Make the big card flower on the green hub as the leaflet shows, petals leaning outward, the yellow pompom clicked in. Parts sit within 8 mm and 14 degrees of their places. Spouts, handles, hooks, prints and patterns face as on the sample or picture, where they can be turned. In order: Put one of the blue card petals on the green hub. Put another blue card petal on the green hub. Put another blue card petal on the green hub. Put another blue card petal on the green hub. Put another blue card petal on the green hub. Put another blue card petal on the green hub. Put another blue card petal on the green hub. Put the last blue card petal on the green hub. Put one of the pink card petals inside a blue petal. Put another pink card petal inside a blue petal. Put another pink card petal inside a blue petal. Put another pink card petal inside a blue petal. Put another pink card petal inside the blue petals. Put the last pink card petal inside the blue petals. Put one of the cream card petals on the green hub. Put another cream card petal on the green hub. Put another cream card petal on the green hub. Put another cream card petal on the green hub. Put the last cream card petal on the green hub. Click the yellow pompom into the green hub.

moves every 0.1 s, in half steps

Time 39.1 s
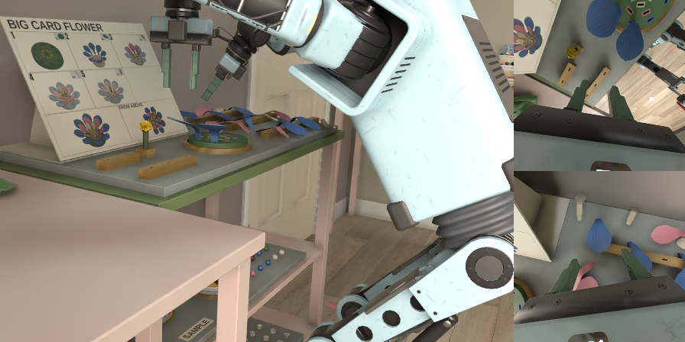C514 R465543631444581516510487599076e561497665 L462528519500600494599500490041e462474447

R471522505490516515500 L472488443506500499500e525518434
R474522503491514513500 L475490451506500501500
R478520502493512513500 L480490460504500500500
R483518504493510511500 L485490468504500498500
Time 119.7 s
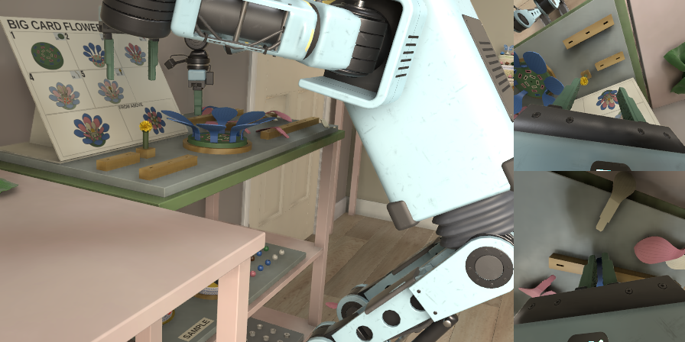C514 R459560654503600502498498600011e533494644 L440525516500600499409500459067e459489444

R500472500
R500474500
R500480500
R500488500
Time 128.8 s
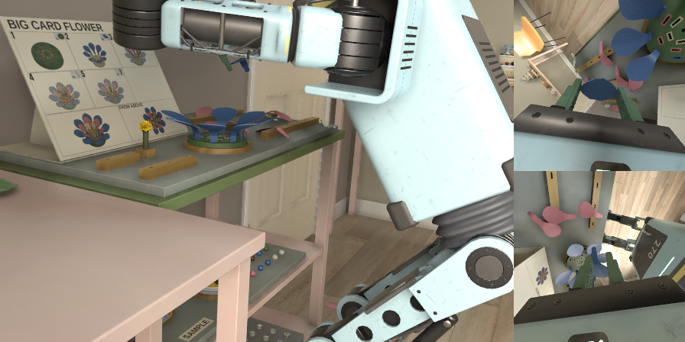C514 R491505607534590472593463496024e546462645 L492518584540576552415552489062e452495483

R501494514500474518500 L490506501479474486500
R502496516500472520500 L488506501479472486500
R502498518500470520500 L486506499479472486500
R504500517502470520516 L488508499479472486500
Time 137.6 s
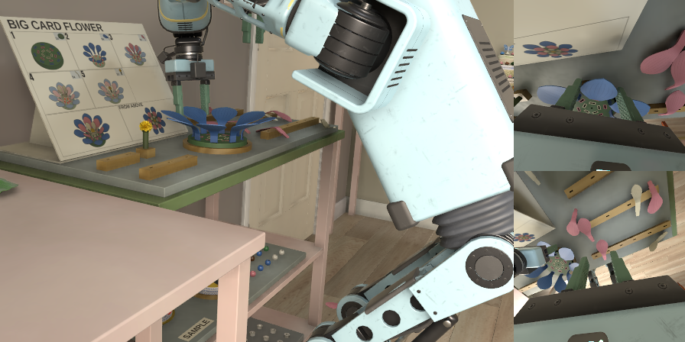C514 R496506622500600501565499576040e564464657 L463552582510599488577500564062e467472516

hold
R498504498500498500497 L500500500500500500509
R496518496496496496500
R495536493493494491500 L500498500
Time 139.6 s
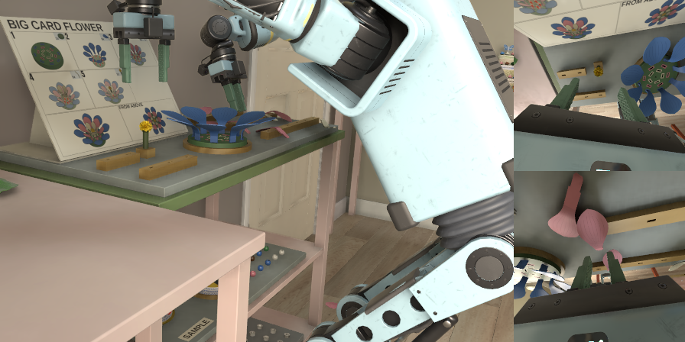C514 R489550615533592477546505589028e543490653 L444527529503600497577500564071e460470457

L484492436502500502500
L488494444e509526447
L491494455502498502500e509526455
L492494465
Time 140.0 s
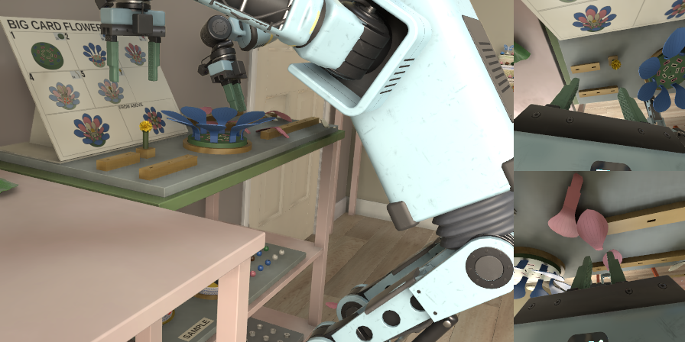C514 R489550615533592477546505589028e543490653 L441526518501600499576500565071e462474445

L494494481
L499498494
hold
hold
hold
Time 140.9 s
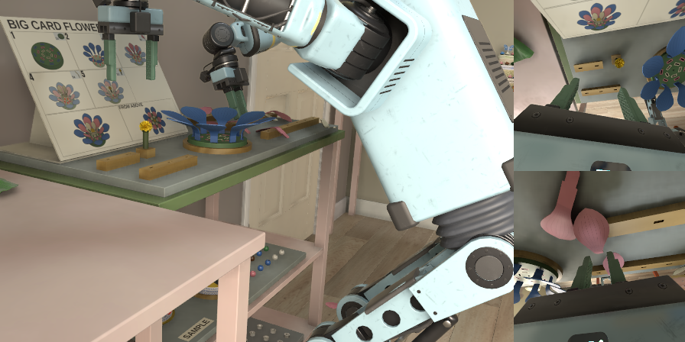C514 R491555614533592477546505589028e544492654 L441525516501600499576500565071e463475443

R509524495498500500500
R507520495
R504514496
R504510498
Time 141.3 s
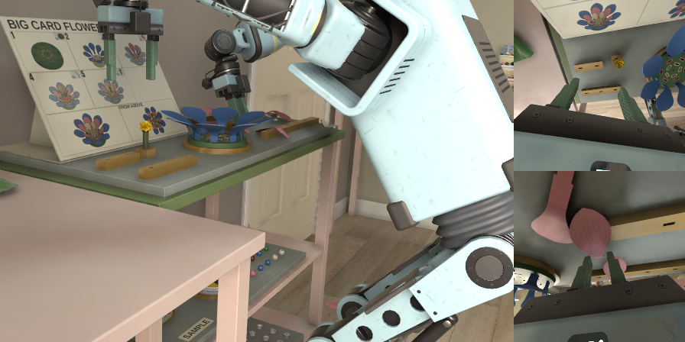C514 R493560613533591477546506589028e544494655 L441525516501600499576500565071e463475443

R502506498
hold
R500500500
R500500500500500500497
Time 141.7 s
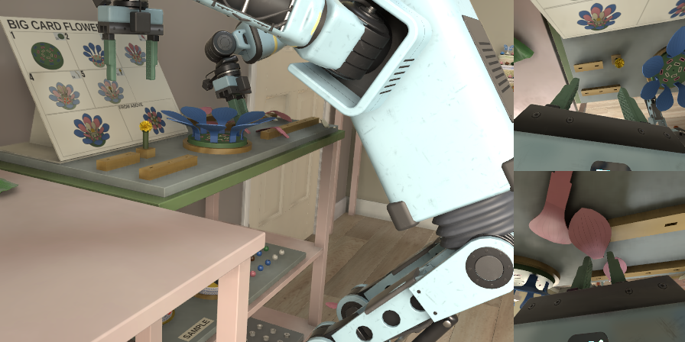C514 R493560613533591477546506589028e544494655 L441525516501600499576500565071e463475443

hold
R500500500500500500497
hold
R500500500500500500497
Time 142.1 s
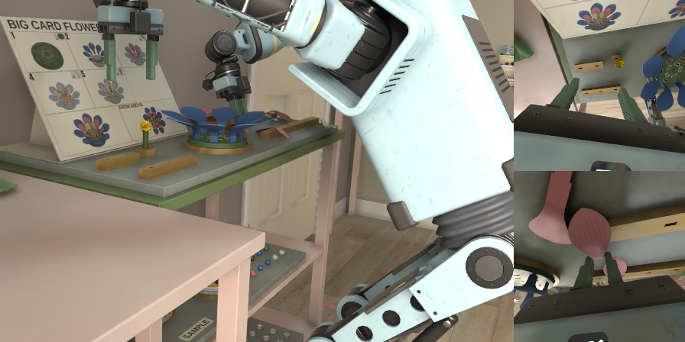C514 R493560613533591477546506589019e544494655 L441525516501600499576500565071e463475443

hold
R500500500500500500497
hold
R500500500500500500497
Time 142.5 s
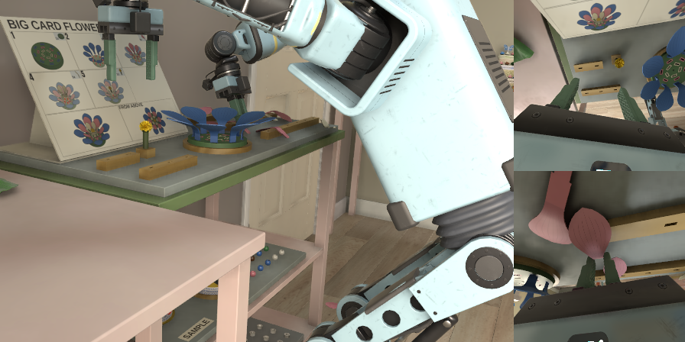C514 R493560613533591477546506589017e544494655 L441525516501600499576500565071e463475443

hold
R500500502500500500497
R506500505500500500497
R509498509500500500497
R511490511500500500497
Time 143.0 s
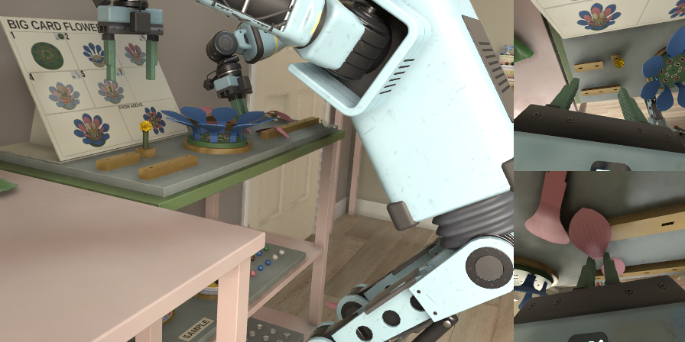C514 R494560614533591477546506589016e545494656 L441526516501600499576500565071e463475443

R511484509500500500497
R508478505500500500497
R502472502500500500497
R500472500500500500497
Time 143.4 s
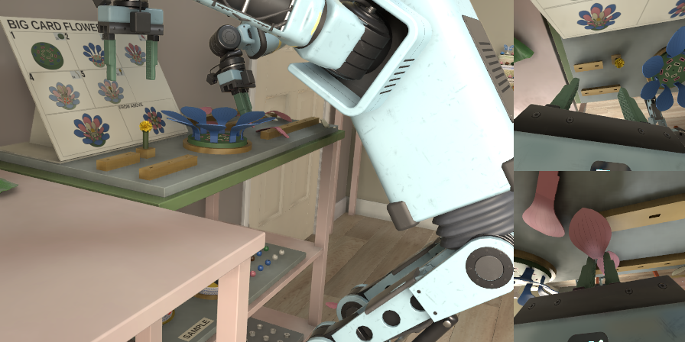C514 R496555615533591477546506589016e548492657 L441525516501600499576500565071e463475443

R500474500500500500497e500480498
R500476500500500498497
R500480500500500498497
R500490500500500500497
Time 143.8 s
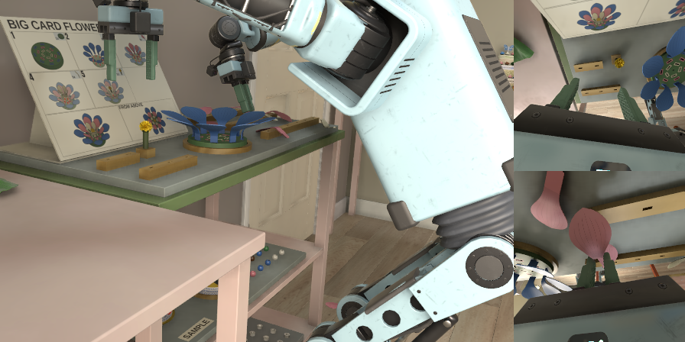C514 R496550615534591477546506589016e548489657 L441525516501600499576500565071e463475443

R500496500500500500497
R500498500500500500497
R500500500500500500497
R500500500500500500497
R500500500500500500497
R500500500500500500497
R500500500500500500497
R498498498500498502497
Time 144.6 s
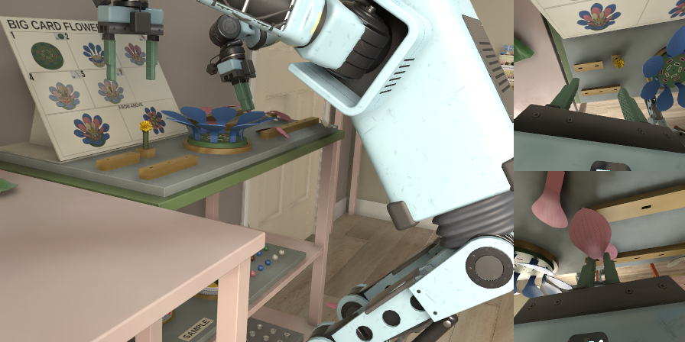C514 R496550615534591477546506589016e548489657 L441525516501600499576500565071e463475443

R495490489501496506497
R488478477501494512497
R482468462502492520497
R477464449502490524500
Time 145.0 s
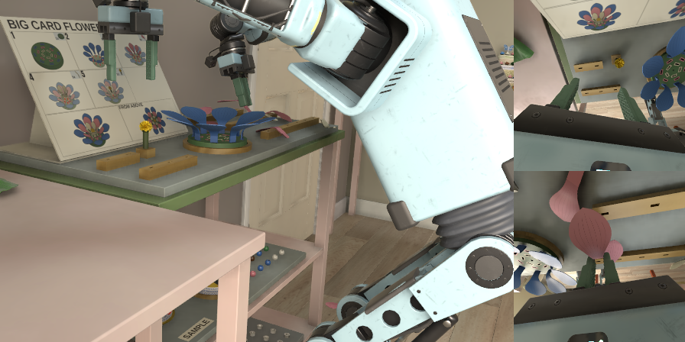C514 R493545611526594479541509591016e548486656 L441525516501600499576500565071e463475443

R470464435503488528500
R465464428505486533500e482468478
R464470424505484533497e479466474
R463474426505484533497e479472474
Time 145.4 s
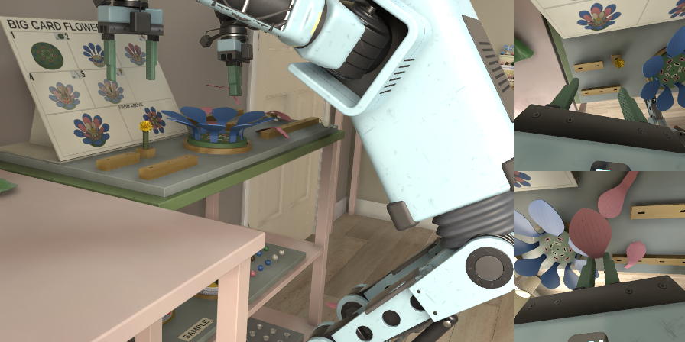C514 R487539598508598484530513594016e544480651 L441526516501600499576500565071e463475443

R465480428507484533497e477476471
R467486428508484535497e475480469
R467492430509484533497e473478465
R469496432509484531497
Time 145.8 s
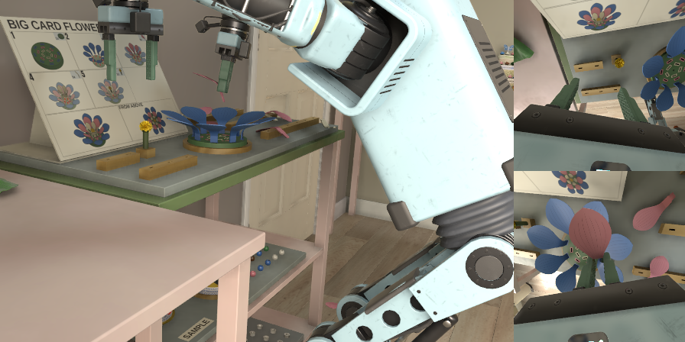C514 R479535582485598489515513598016e538475644 L441526516501600499576500565071e463475443

R470504439511484531497
R471514445511486531500
R477524453509488527500
R482530462510488523500
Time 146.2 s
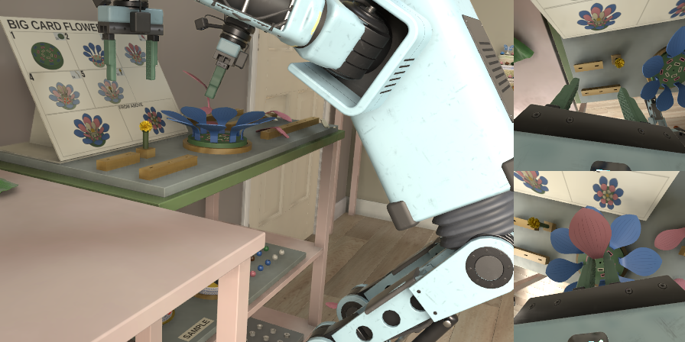C514 R473537569464593494501507600016e531473636 L441525516501600499576500565071e463475443

R487536475510490521500
R489540485508492517500e486508484
R495542493505494511500e487512487
R498538498
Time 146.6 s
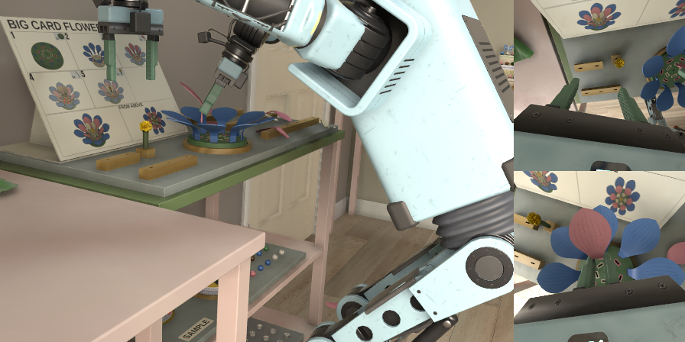C514 R470546563451587497493499600016e528475632 L441526516501600499576500565071e463475443

R500530500
R502522502
R502512500
R500506500
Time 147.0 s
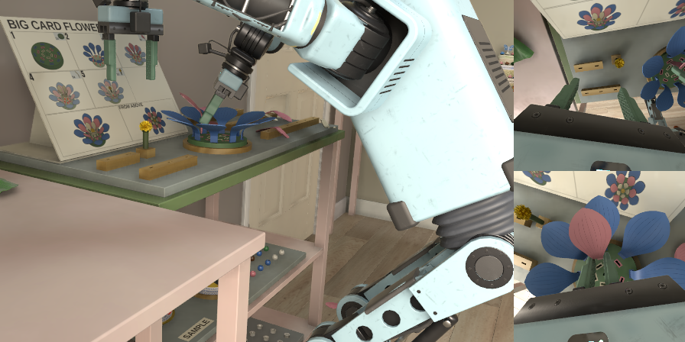C514 R470551564451587497493499600016e526479632 L441525516501600499576500565071e463475443

hold
hold
R500500500
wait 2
R500502500
R500506500
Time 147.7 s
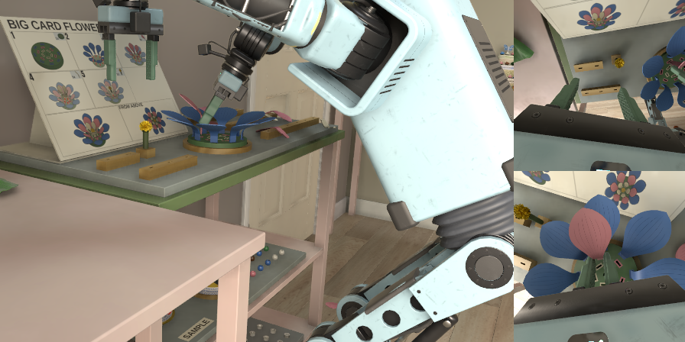C514 R470551564451587497493499600016e526479632 L441525516501600499576500565071e463475443

R500508500
R500508500
R500506500
R500508500
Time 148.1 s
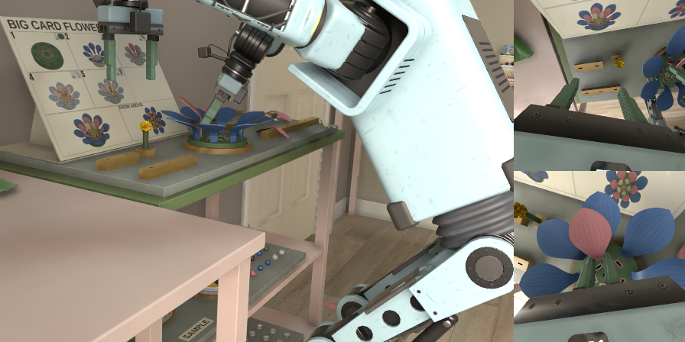C514 R469553564451587497493499600016e526480632 L441525516501600499576500565071e463475443

R500510500
R500510500500502498500
R500512500500502496500
R500512500500500496500
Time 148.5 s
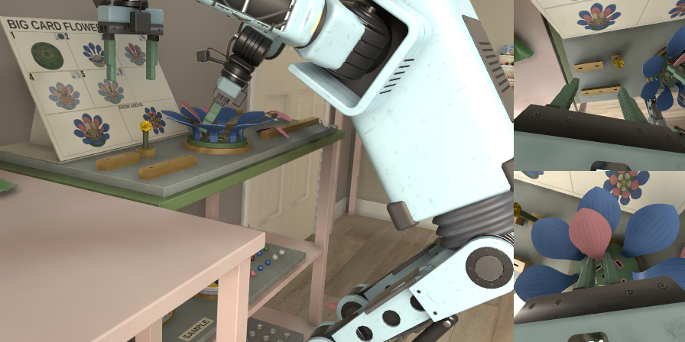C514 R469555564452588498494499600016e525481631 L441525516501600499576500565071e463475443

R500512500
R500512500
R500510500500500500497
R500506500
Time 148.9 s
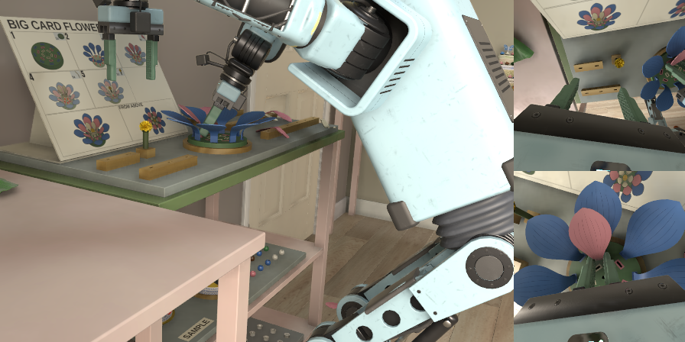C514 R469557564452588498494499600016e525483631 L441525516501600499576500565071e463475443

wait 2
R500504500500500498497
R500502500500500498497
R500502500500500498497
R500502500500500498497
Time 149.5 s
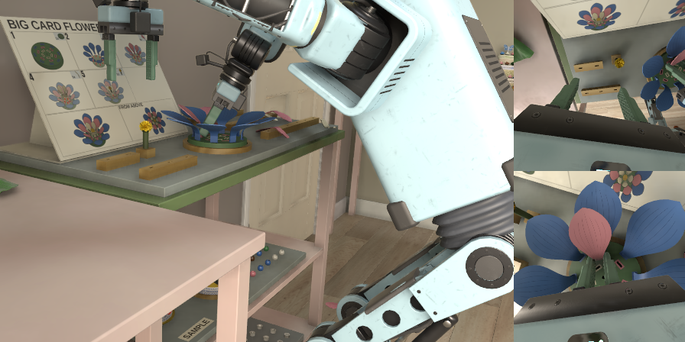C514 R469557564453588498493499600016e525483631 L441526516501600499576500565071e463475443

R500502500500500500497
R500502500500500500497
R500502500500500500509
hold
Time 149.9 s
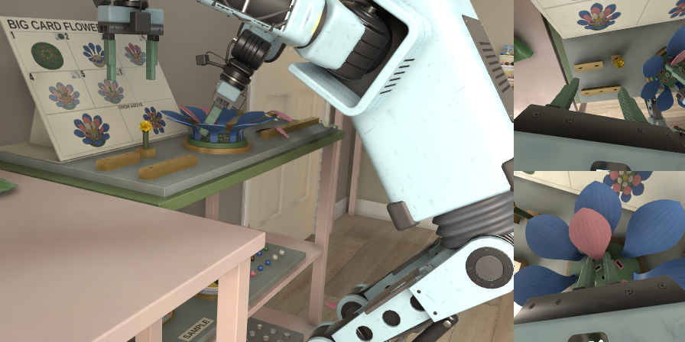C514 R469557564452588498494499600016e525483631 L441525516501600499576500565071e463475443

hold
hold
R502498500
R506488501
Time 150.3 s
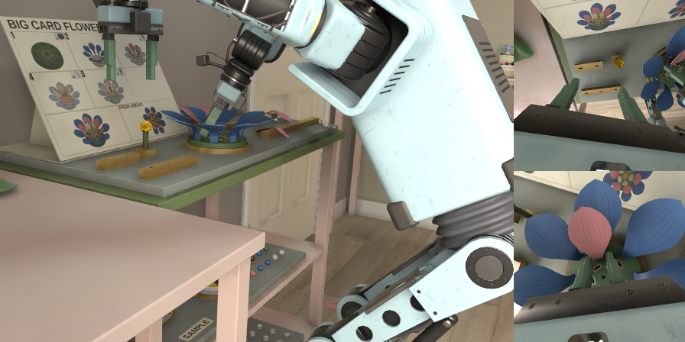C514 R470557564453588498493499600025e525483631 L441525516501600499576500565071e463475443

R512478501e508478503
R518464500
R524452500500500498500
R530444503497504494500
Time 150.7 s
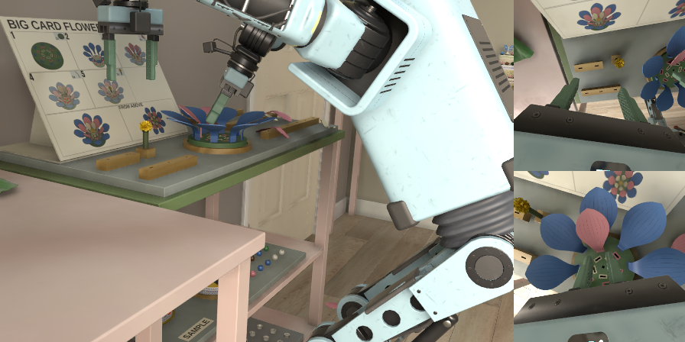C514 R474548564453588498494499600025e527477632 L441525516501600499576500565071e463475443

R533440507493508489539
R534448518488512483500e533472530
R533460530484516476500
R530472539485518474500
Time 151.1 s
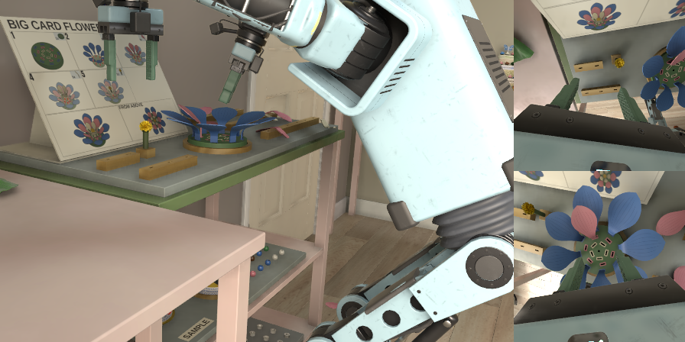C514 R482538568466594493505509599063e534472639 L441526516501600499576500565071e463475443

R530484545485518472500
R527494549485518472500
R525500553487518471500
R525504553489518471500
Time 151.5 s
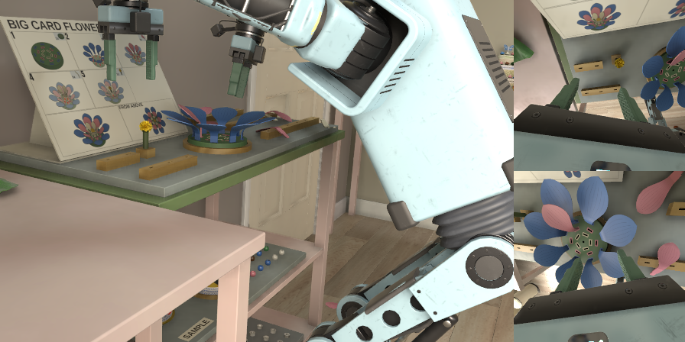C514 R487536578482598487519517597064e541475648 L441525516501600499576500565071e463475443

R525508553489520471500e527516529
R523512555491520471500e525518527
R522514557491518471500e524520525
R522518557491518469500e522520522
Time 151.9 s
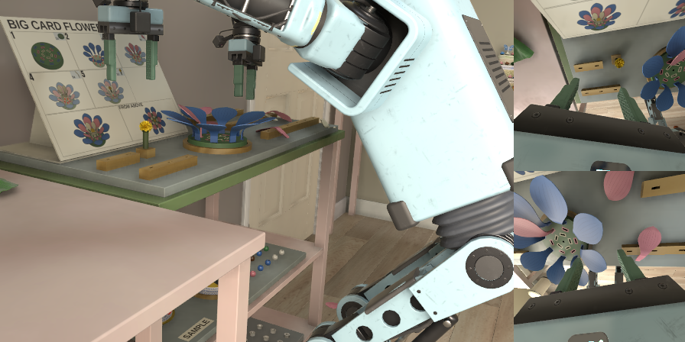C514 R493539591504598479539518590064e547480654 L441525516501600499576500565071e463475443

R522520557493520469500
R520522556495518469500
R520526556497516472500
R519528554497516474500
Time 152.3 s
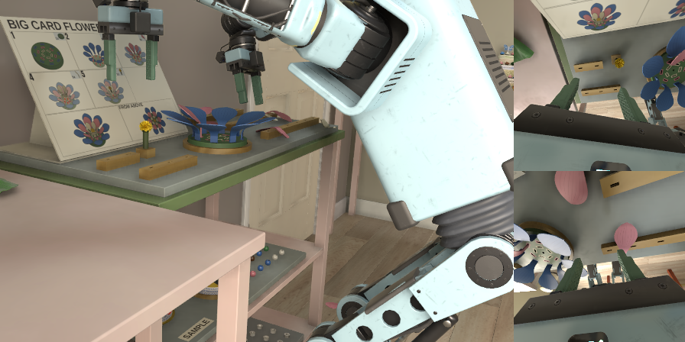C514 R498544604522594473554511583064e551485658 L441526516501600499576500565071e463475443

R519528550496514476500
R516526542498512478500
R513526533500510480500
R511524529500508484500
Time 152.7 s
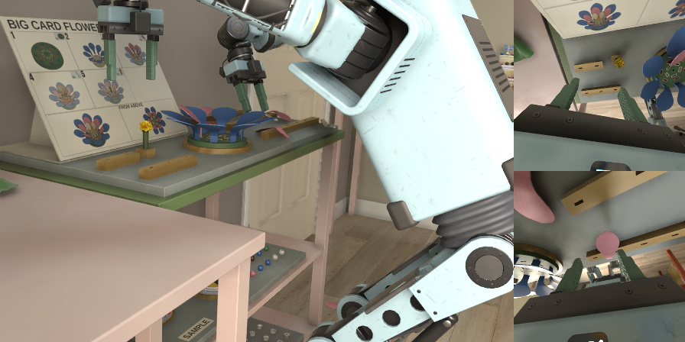C514 R501550613534588469563503578064e552490660 L441525516501600499576500565071e463475443

R510522523499508486500e496508500
R506516517501506488500
R505512511501504492500
hold
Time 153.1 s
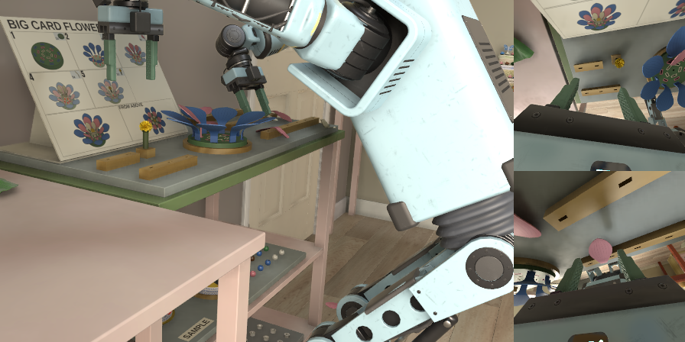C514 R503553616540586467566498575064e552491660 L441525516501600499576500565071e463475443

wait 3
R500500500
hold
hold
R507512495
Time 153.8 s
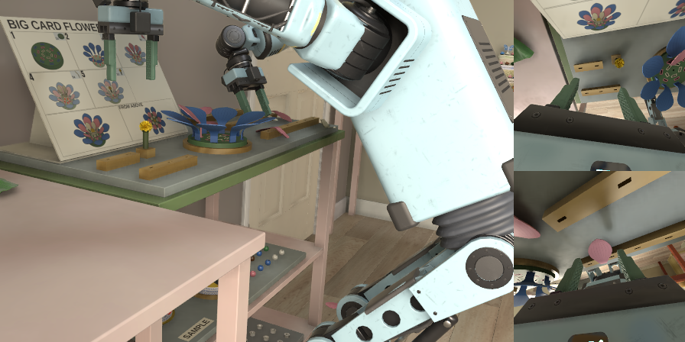C514 R503554616540586467566498575064e552492660 L441525516501600499576500565071e463475443

R511524489
R513528489
R513526491
R513524491
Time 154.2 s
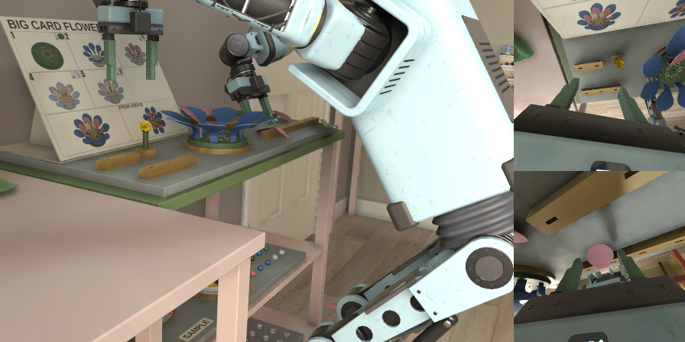C514 R505559614540586467566498575064e553494661 L441526516501600499576500565071e463475443

R509520493502500500500
R507514495
R504510496
R502506498
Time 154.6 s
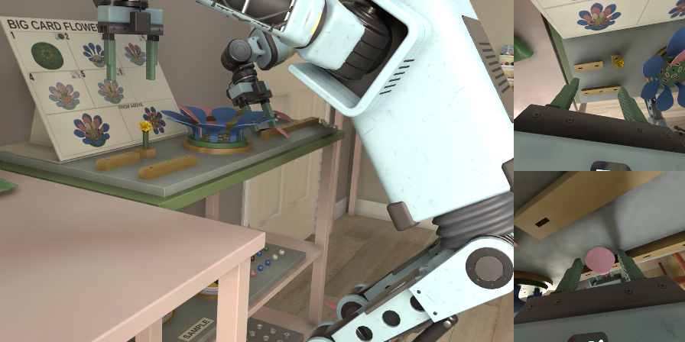C514 R507562612540586468566498575064e553496661 L441525516501600499576500565071e463475443

hold
hold
R500500500500500500497
R500500500500500500497
R500500500500500500497
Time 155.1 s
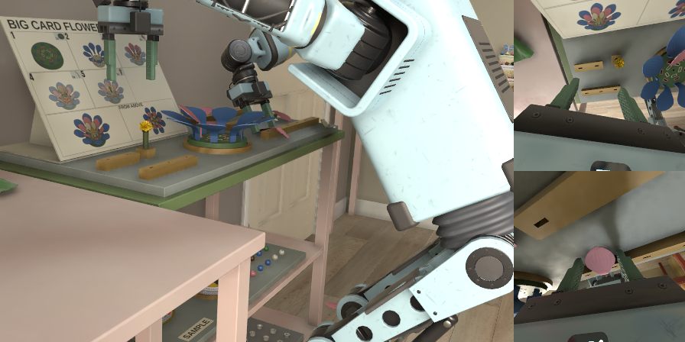C514 R507563612540586468566498575061e553496661 L441525516501600499576500565071e463475443

hold
R500498500500500500497
hold
R500500500500500500497
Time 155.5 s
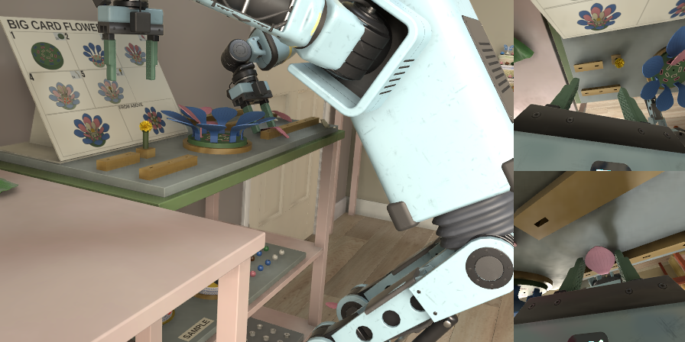C514 R507562612540586468566498575055e553496661 L441525516501600499576500565071e463475443

hold
R500500500500500500497
hold
R500500500500500500497
R500494500500500500497
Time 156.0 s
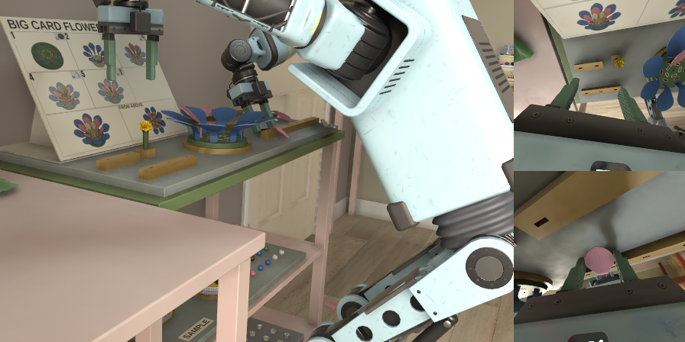C514 R507562612540586468566498575051e553496661 L441525516501600499576500565071e463475443

R500486500500500500497
R500478500500500500497
R500472500500500500497e504482500
R500470500500500500497e500478498
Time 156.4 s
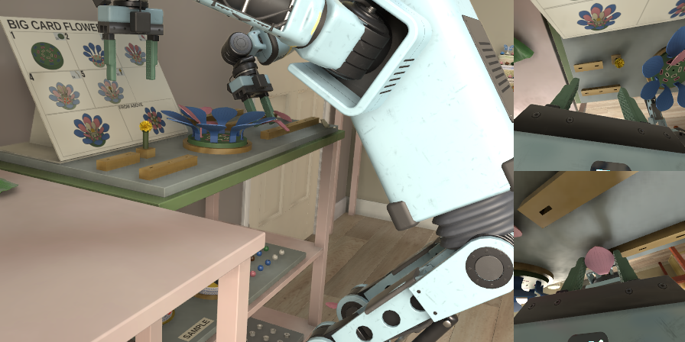C514 R507557612539586468566498575051e554493661 L441525516501600499576500565071e463475443

R500472500500500500497
R500476498498498500497
R500478500500500500497
R500488500500500500497
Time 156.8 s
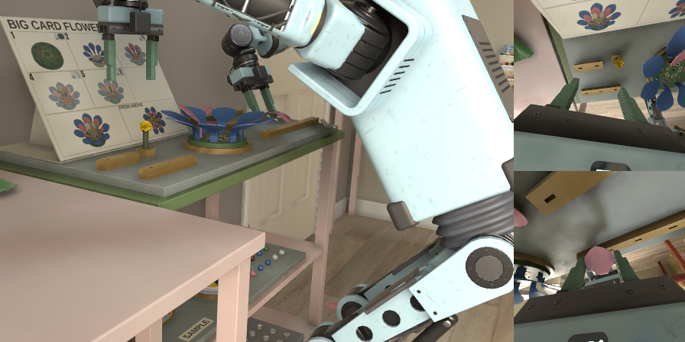C514 R507552612540586468566498575051e554490661 L441526516501600499576500565071e463475443

R500496500500500500497
R500500500500500500497
R500500500500500500497
R500500500500500500497
R500500500500500500497
R500500500500500500497
R500500500500500500497
R498498500500500500497
R493486493506502503497
R485470486511502507497
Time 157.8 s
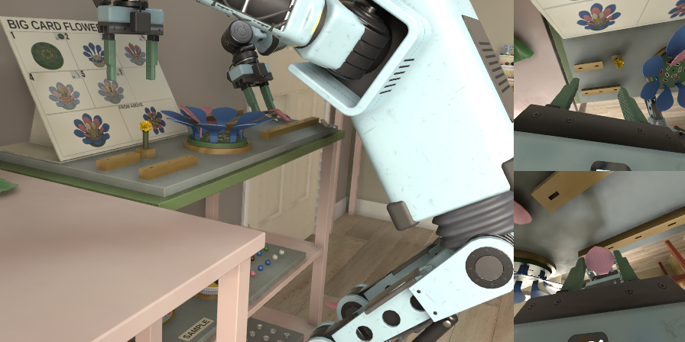C514 R507551612539587469566497575051e554489661 L441525516501600499576500565071e463475443

R476456477515502512497
R469450471519504514497
R462446462522506516500
R456442457524508519500e470440461
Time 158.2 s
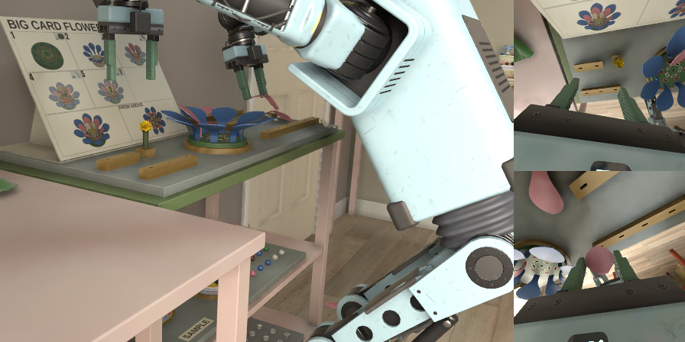C514 R499539604527595483569493572051e550481656 L441525516501600499576500565071e463475443

R452446455526508521500e467438452
R451452453526508523500e465440446
R452462455526508523500e467450446
R454466457526508523500e468454442
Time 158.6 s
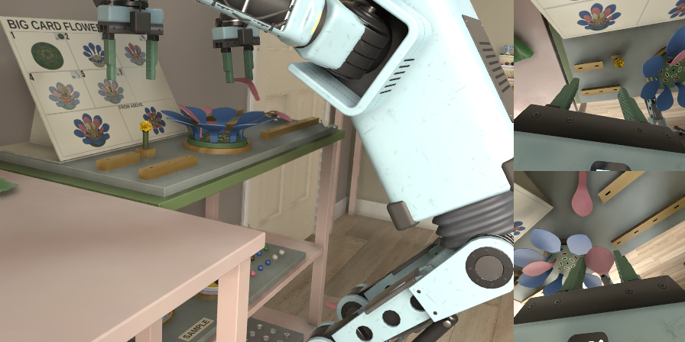C514 R488529594510599501575491566051e542468645 L441525516501600499576500565071e463475443

R454472459526506523500
R456476459526506525500
R458484460526508525500
R458490462524508525500e470482441
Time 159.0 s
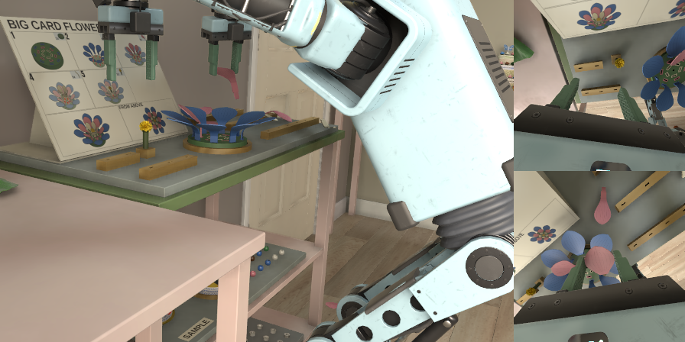C514 R478524586493597521580493560051e535460631 L441525516501600499576500565071e463475443

R459500466522506524500e469496449
R465510470522506522500e471500451
R472522477520506520500
R478530482516506520497
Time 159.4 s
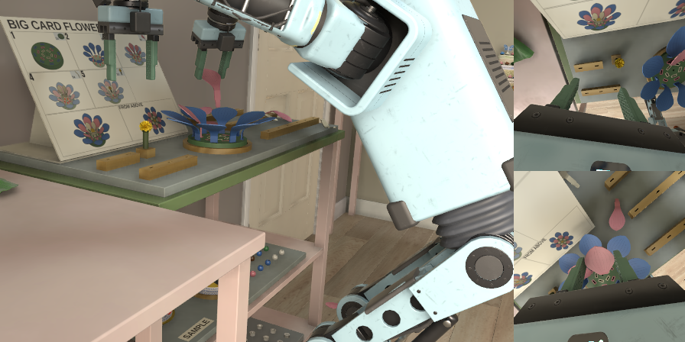C514 R471527579479591537584497555051e529459620 L441525516501600499576500565071e463475443

R485538488514504518500
R490542495511502513500
R496540500507502507500
R500536500
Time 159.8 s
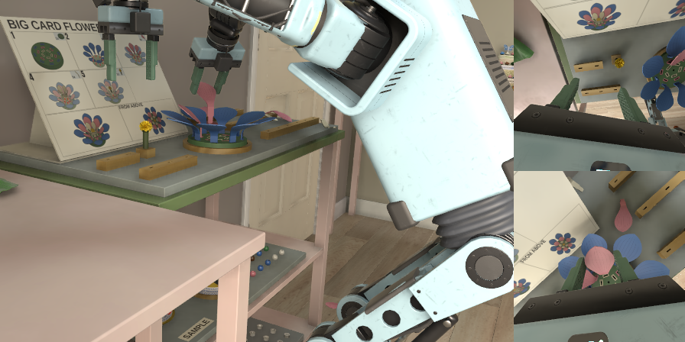C514 R469534578472586543585500553051e525461614 L441526516501600499576500565071e463475443

R500530500500500500497
R500520498
R500512500
R502506500
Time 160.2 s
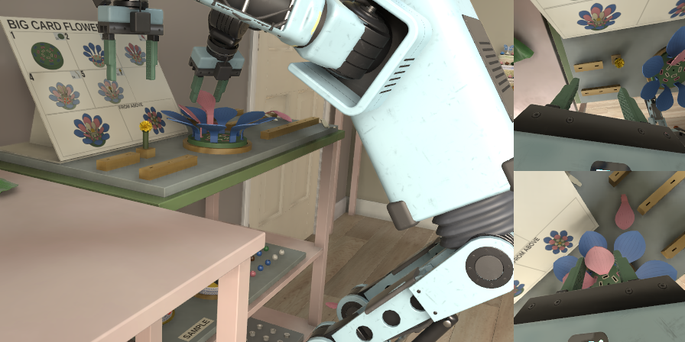C514 R469539578472586544585500553051e524464614 L441525516501600499576500565071e463475443

hold
R500500500
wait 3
R500502500
R500504502
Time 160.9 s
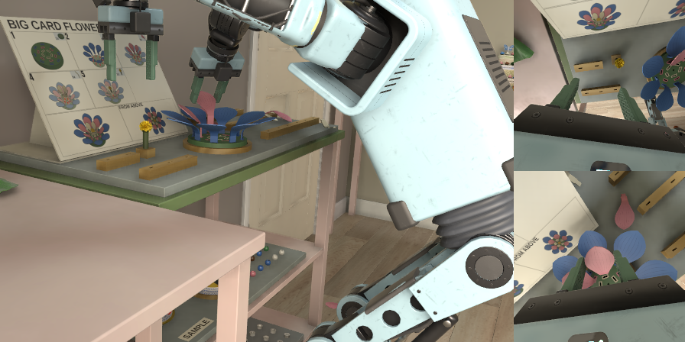C514 R469540578472586543585500553051e524464614 L441525516501600499576500565071e463475443

R498506502
R498508500e500498496
R500508500
R500506500
